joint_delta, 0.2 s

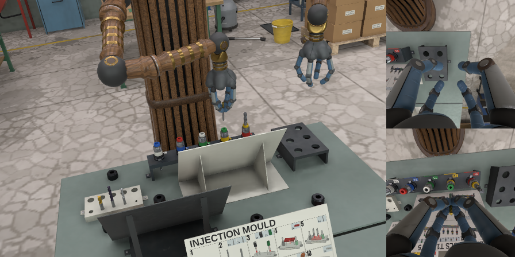R joints 16 69 -99 120 67 -93 65, 423 98 1094, 0 0 -100, 77 64 0, 2, tips 0 -10 178, 10 0 179, 0 12 178, -11 0 179. L joints 94 106 -120 131 83 -57 -10, 397 520 1128, 0 0 -100, -71 71 0, 58, tips 0 39 179, 39 0 179, 0 -38 179, -39 0 178. Torso joints 559. Base. Camera 1788 -272 1884, -84 14 -53, 23 97 -10

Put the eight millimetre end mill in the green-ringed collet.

R501489486494483508497498t500514491i480501487m500479487r521500486 L500500500500500500500499t500500499i500500500m500500500r501500500 B500500500
